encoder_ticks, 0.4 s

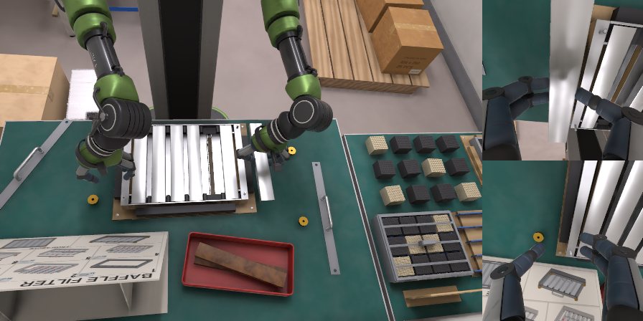R joints -19 -3 88 -40 -89 -83, 433 -176 95, -1 0 -100, -24 97 0, 53, tips 0 -36 146, 12 34 147, -12 35 147. L joints 10 -8 89 39 -88 77, 392 207 71, 0 0 -100, 2 -100 0, 31, tips 0 24 128, 12 -24 130, -12 -24 130. Torso joints 829. Base. Camera 787 3 877, -44 16 -88, 9 99 14
1835,2015,3044,1595,1031,1098,53,0,-36,146,12,34,147,-12,35,147,2164,1952,3060,2496,1044,2926,31,0,24,128,12,-24,130,-12,-24,130,829,0,0,2048

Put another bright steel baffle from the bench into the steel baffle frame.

1925,1939,3120,1688,1396,619,53,0,-36,146,12,35,147,-12,34,147,1919,1920,3075,2514,1211,3091,16,0,18,126,12,-18,128,-12,-18,128,829,0,0,2048
